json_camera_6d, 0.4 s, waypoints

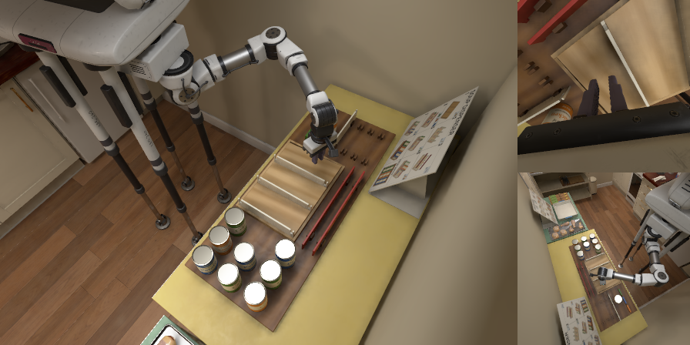R 211 -50 1187, 7 55 83, -82 51 -27, 17. Base. Camera 1093, -6 -55 -83
{"arm": {"position": [0.211, -0.050, 1.187], "rotation": [0.573, 0.663, -0.482, -0.817, 0.509, -0.270], "gripper": 0.017}, "base": [0.000, 0.000, 0.000]}

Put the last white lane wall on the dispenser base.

{"arm": {"position": [0.249, -0.101, 1.217], "rotation": [0.106, 0.825, -0.554, -0.992, 0.125, -0.005], "gripper": 0.017}, "base": [0.000, 0.000, 0.000]}
